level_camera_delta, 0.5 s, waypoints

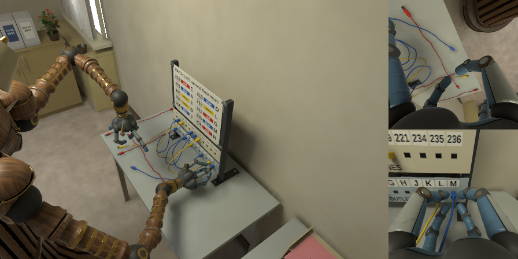R 90 1163 1003, 82 7 57, 37 69 -62, 32, tips 0 -26 178, 26 0 179, 0 26 179, -26 0 179. L -354 1030 1092, 0 100 0, -60 0 -80, 20, tips 0 20 163, 146 0 157, 0 -20 162, -144 0 159. Base. Camera 2049, 1 65 76, 100 -2 0

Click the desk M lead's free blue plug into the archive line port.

R448453463500500500505t500498500i502500500m500502500r498500500 L494595491500484500500t500500499i500500500m500500500r498500498 B500500500
